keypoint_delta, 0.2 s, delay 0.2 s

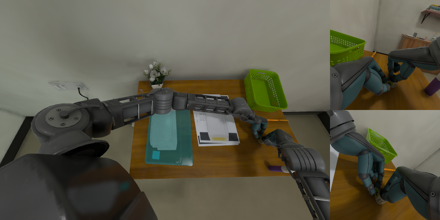R 516 579 105, 6 100 6, 68 -9 73, 0, tips 13 38 125, 18 46 124, 6 44 73, -10 40 65. L 488 576 124, 27 71 -65, -92 -1 -39, 0, tips 15 -36 124, 16 -56 125, 6 -44 75, -10 -40 66. Base. Camera 598, 0 91 42, 100 0 0

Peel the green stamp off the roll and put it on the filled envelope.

R499505499499500500499500500t503504499i499503501m500500499r500500499 L489501491518500506523500515t500500500i499496501m500500500r500500499 B500500500
